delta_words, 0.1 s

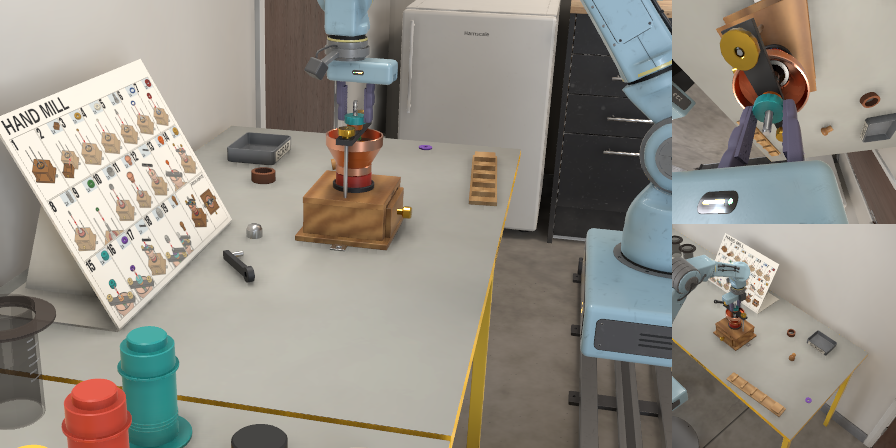R 22 357 1476, 0 100 0, -95 0 31, 31. Base. Camera 1312, 1 35 94, 100 -2 0

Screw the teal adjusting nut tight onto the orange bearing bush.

R right 2 down 1 away 6 cw 28 close 6 B500500500
